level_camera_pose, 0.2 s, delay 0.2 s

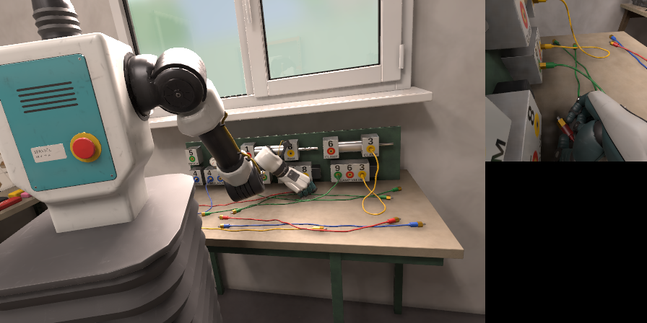R 187 478 1039, 28 83 49, 73 15 -67, 10, tips 17 29 107, 18 64 108, 6 44 74, -10 40 66, -21 39 59. Base. Camera 478, -4 29 96, 99 14 0
R547619510528583549573515433010t500500500i500500500m500500500r500500500l500500500 B500500500

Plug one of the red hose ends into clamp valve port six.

R547620510528583549572515433005t501501499i500493500r500501499l500500499
